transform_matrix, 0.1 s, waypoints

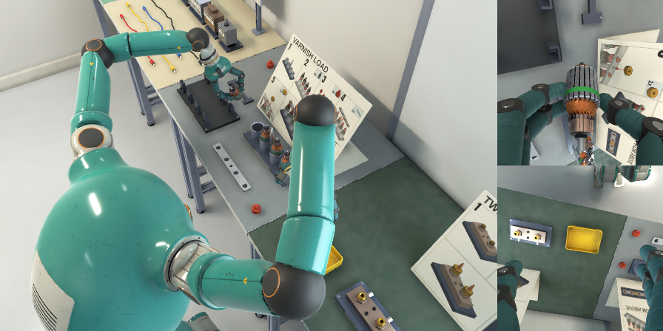R 328 -292 362, 0 0 -100, 0 100 0, 126, tips 0 -75 146, 12 74 147, -12 74 147. L 607 273 140, 31 -28 -91, 85 -34 40, 31, tips 0 27 145, 12 -22 146, -12 -20 146. Base. Camera -135 -647 1144, 42 49 -76, 73 -68 -4
right matrix: -1.000 0.001 0.000 0.328 0.001 1.000 -0.001 -0.292 0.000 -0.001 -1.000 0.362; gripper: 0.126; thumb: 0.000 -0.075 0.146; index: 0.012 0.074 0.147; middle: -0.012 0.074 0.147
left matrix: 0.421 0.852 0.312 0.607 0.898 -0.342 -0.278 0.273 -0.130 0.397 -0.908 0.140; gripper: 0.031; thumb: 0.000 0.027 0.145; index: 0.012 -0.022 0.146; middle: -0.012 -0.020 0.146
base: 0.000 0.000 0.000

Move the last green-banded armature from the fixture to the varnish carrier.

right matrix: -1.000 0.001 0.001 0.328 0.001 1.000 0.000 -0.293 -0.001 0.000 -1.000 0.362
left matrix: 0.215 0.943 0.253 0.609 0.922 -0.111 -0.370 0.225 -0.321 0.312 -0.894 0.139; gripper: 0.017; thumb: 0.000 -0.001 0.134; index: 0.012 0.001 0.137; middle: -0.012 0.002 0.137
base: 0.000 -0.001 0.000
